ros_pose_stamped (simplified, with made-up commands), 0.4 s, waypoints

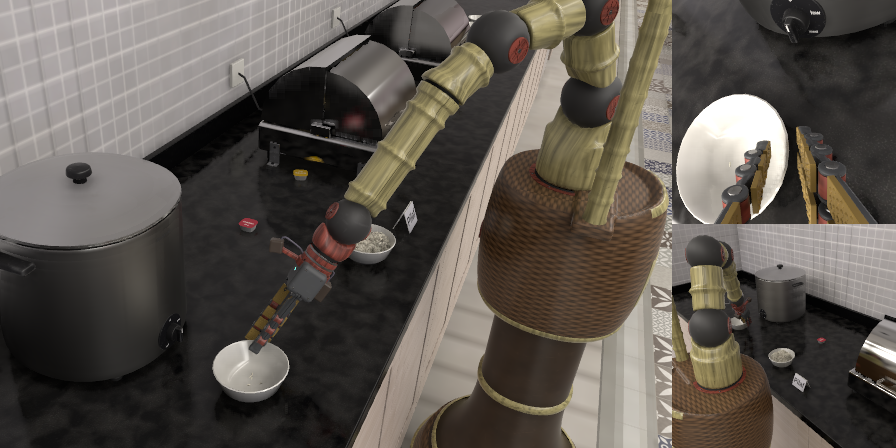R 509 624 61, 40 45 -80, 36 -88 -31, 26. Camera 92 1475 887, 27 -81 -51, -93 -36 7
pose: {position: {x: 0.5086, y: 0.6244, z: 0.0607}, orientation: {x: -0.938, y: -0.142, z: -0.245, w: 0.201}}
gripper: {position: 0.0260}

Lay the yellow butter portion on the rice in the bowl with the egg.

pose: {position: {x: 0.4887, y: 0.5786, z: 0.1221}, orientation: {x: -0.938, y: -0.142, z: -0.245, w: 0.201}}
gripper: {position: 0.0660}
